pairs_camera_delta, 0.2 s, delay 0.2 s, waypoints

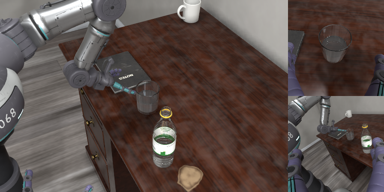R -136 140 537, 16 -58 80, 95 30 2, 83, tips 0 -50 96, 8 49 97, -8 49 97. L -57 -43 1051, 77 10 63, 46 60 -66, 83, tips 0 55 93, 8 -54 94, -8 -54 94. Camera 829, 0 -73 -68

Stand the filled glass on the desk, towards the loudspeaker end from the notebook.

R: position x=+0 y=+0 z=+0 | L: position x=+1 y=+0 z=+0 rotation rx=+0.5 ry=-0.6 rz=+0.0 thumb thumb_x=+0 thumb_y=+1 thumb_z=+0 index index_x=+0 index_y=-1 index_z=+0 middle middle_x=+0 middle_y=+0 middle_z=+0
